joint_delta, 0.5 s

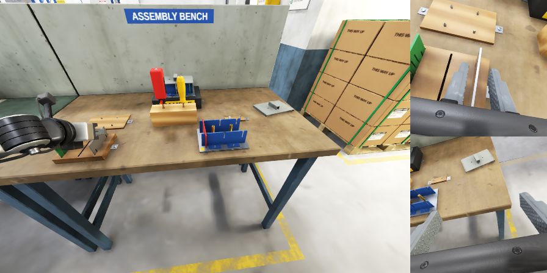R joints 10 71 48 125 -93 94 15, 376 -398 294, 83 15 -54, 17 -98 0, 110. L joints 78 86 -86 122 -144 52 66, 499 389 75, 80 13 -59, 16 -99 0, 29. Torso joints 336. Base. Camera 126 4 371, 78 4 -63, 5 -100 0

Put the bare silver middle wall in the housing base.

L473483487478458479532500 B500500500
